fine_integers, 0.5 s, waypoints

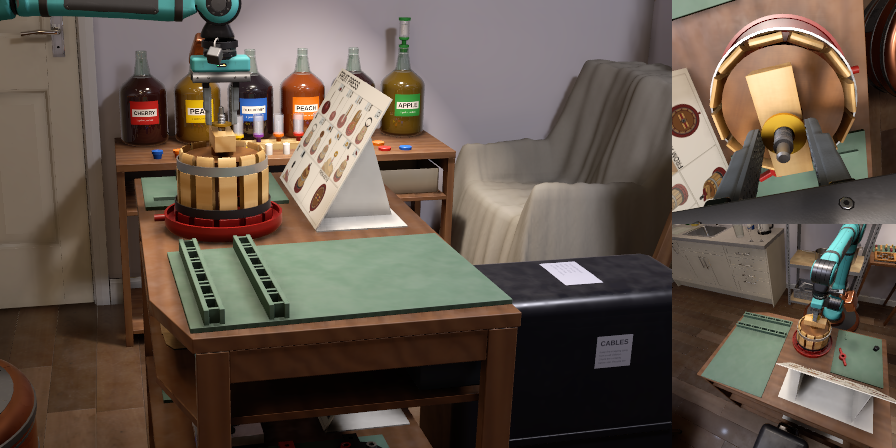R 678 -188 223, 0 -1 -100, -99 17 0, 38. Camera 155 -1996 594, 37 88 -30, 92 -39 1
67783,-18773,22303,20198,-23961,25,3799

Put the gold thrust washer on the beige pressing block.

67849,-18762,21238,20201,-23963,28,2800
